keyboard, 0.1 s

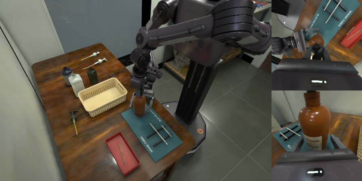R 16 722 540, -30 32 -90, -95 -1 32, 96. L 17 588 543, 0 100 0, -48 0 -88, 32. Base. Camera 774, -1 73 69, 100 1 0

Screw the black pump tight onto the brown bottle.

L> f1 x31
